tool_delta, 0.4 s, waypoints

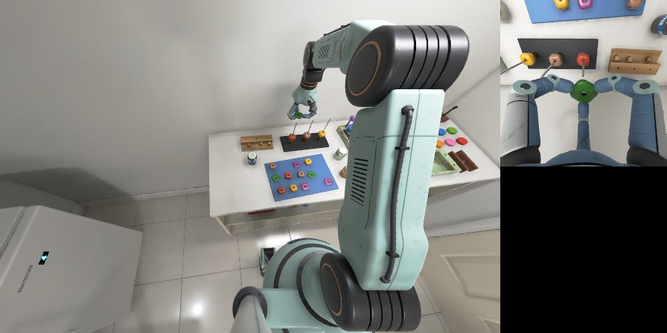R 213 535 560, 0 100 0, -93 0 37, 34, tips 0 -25 132, 23 12 132, -21 12 132. Base. Camera 731, 0 87 49, 100 0 0

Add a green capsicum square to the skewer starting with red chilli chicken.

R502498507500500500485t500501499i497499499m504497498
